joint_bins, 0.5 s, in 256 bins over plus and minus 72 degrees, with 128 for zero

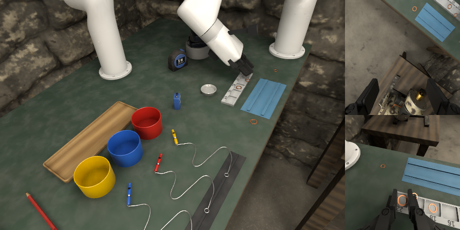R joints 140 30 -58 139 164 20 -134, 197 124 43, 28 66 -70, 92 -39 0, 21. L joints -30 -19 24 135 19 61 -107, 453 324 229, 6 -15 -99, -100 2 -7, 89. Camera 834 -130 470, -72 0 -69, 8 99 -9

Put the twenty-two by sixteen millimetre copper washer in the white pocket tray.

127 130 130 127 129 129 129 56 128 128 128 128 128 128 128 255
